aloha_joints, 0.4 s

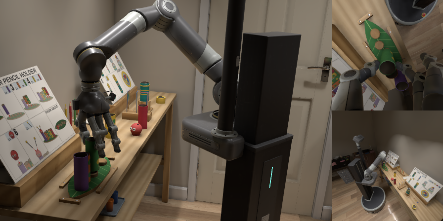R joints -27 44 68 101 -66 79 -101, 194 523 136, -2 0 -100, -99 -12 2, 37, tips 0 -32 175, 30 94 176, 0 29 177, -30 95 176. Torso joints 667. Base. Camera -849 1088 612, 73 -62 -29, -63 -77 4
[-0.473, 0.772, 1.190, 1.758, -1.153, 1.380, -1.758, 0.24, 0.000, -0.032, 0.175, 0.030, 0.094, 0.176, 0.000, 0.029, 0.177, -0.030, 0.095, 0.176, 0.667, 0.000, 0.000, 0.000]

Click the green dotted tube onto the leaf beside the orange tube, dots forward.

[-0.467, 0.792, 1.185, 1.763, -1.152, 1.360, -1.762, 0.15, 0.000, -0.021, 0.172, 0.030, 0.094, 0.176, 0.000, 0.014, 0.173, -0.030, 0.095, 0.176, 0.667, 0.000, 0.000, 0.000]
